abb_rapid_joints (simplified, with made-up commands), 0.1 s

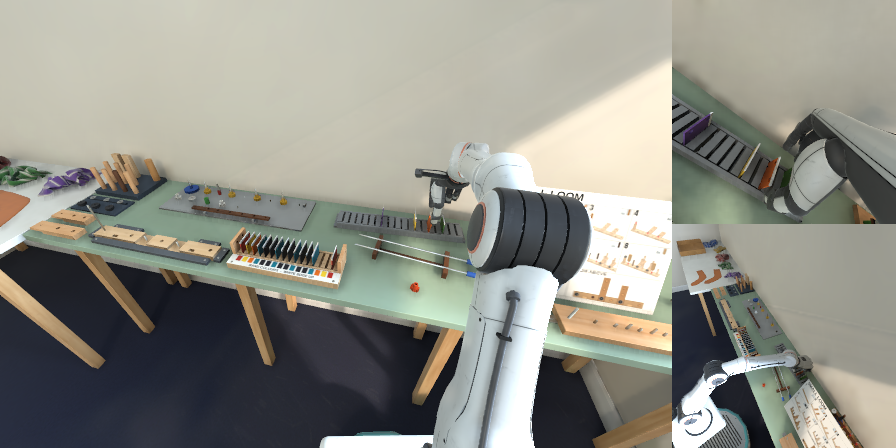R joints 17 29 78 -5 40 -19, 782 -191 95, 1 -1 -100, 98 -21 2, 51, tips 21 16 177, 21 116 178, 9 62 105, -14 57 94, -31 56 84. Torso joints 364. Camera 28 155 643, 78 -1 -62, -1 -100 0
MoveAbsJ [17.4,29.4,78.5,-4.5,39.9,-19.4], v10, fine, tool0;
g_MoveTo 51.3;
Set_thumb [21.1,16.4,176.8];
Set_index [21.1,116.2,178.3];
Set_middle [9.0,61.8,105.2];
Set_ring [-13.6,56.8,93.9];
Set_little [-30.6,55.6,84.4];
Set_torso [364.4];

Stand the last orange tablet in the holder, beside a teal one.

MoveAbsJ [17.7,29.7,78.5,-3.5,39.8,-20.1], v40, fine, tool0;
g_MoveTo 46.9;
Set_thumb [21.1,21.4,176.8];
Set_index [21.1,111.2,178.3];
Set_middle [9.0,61.8,105.1];
Set_ring [-13.7,56.8,94.0];
Set_little [-30.2,55.9,84.1];
